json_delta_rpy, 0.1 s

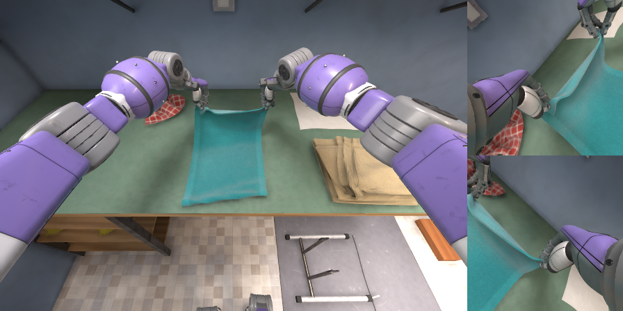R 693 -121 152, 0 0 -100, 98 21 0, 0, tips 14 41 124, 20 55 126, 4 55 125, -13 49 122. L 695 118 147, 0 0 -100, -91 42 0, 0, tips 16 -45 121, 21 -58 126, 5 -58 125, -12 -51 121. Base. Head 0 52. Camera 125 0 580, 61 0 -79, 0 -100 0

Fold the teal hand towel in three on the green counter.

{"base": {"forward": 0.5, "left": -0.1, "turn_left": 0.0}}
